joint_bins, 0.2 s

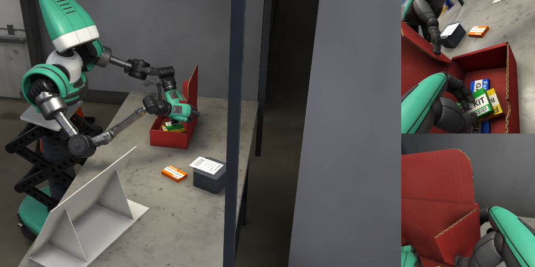R joints 57 27 -23 95 57 -64 40, 655 -81 935, 7 71 -70, 99 2 12, 47, tips 16 13 124, 24 75 126, 7 75 125, -10 41 66, -21 39 60. L joints 69 29 -51 98 61 -73 0, 565 10 843, 2 -3 -100, -60 80 -3, 11, tips 14 -31 124, 23 -61 124, 6 -55 123, -10 -43 56, -22 -42 51. Torso joints 155. Base. Camera 1125 -2053 2071, -17 84 -52, 98 21 0

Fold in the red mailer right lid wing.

128 128 128 128 128 128 128 113 128 128 128 128 126 128 128 126 128 128 128 128 128 128 128 128 128 128 128 128 128 128 0 128 130 129 129 127 129 128 127 128 128 128 128 128 128 128 128 128 128 128
